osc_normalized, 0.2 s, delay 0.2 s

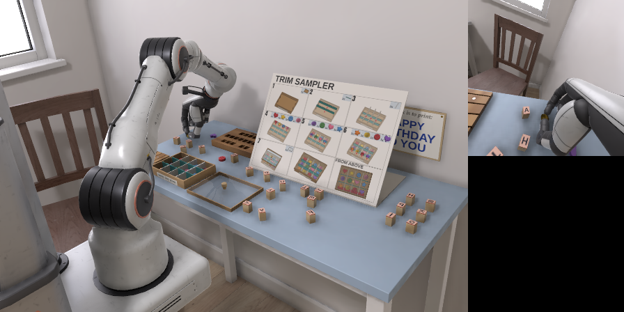R 634 472 11, -23 12 -97, 34 94 3, 4, tips 25 47 154, 26 82 157, 9 64 89, -14 60 80, -31 59 72. Base. Camera -289 -693 623, 63 64 -43, 68 -73 -8

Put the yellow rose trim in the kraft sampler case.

[-0.013, -0.012, 0.097, -0.010, -0.026, 0.012, 1.00, 0.000, 0.000, 0.000, 0.000, 0.000, 0.000, 0.000, 0.000, 0.000, 0.000, 0.000, 0.000, 0.000, 0.000, 0.000, 0.000, 0.000, 0.000]
